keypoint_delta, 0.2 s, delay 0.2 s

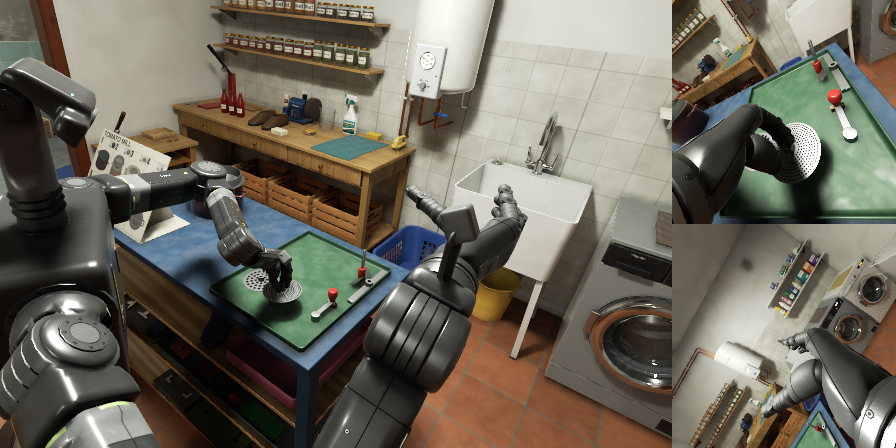R 170 193 444, -11 -15 98, 99 -1 11, 96, tips 15 -12 123, 21 106 124, 4 106 125, -13 107 122, -28 104 102. L -93 652 826, 16 99 5, -37 11 -92, 8, tips 14 -33 124, 25 -55 125, 6 -57 125, -10 -42 56, -22 -41 51. Base. Camera 1591, 4 48 87, 100 -8 0

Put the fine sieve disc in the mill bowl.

R500500500500500500500500500 L487425522504499511494501498t506480493i497511495m500509496r499499499l500500500 B500500500
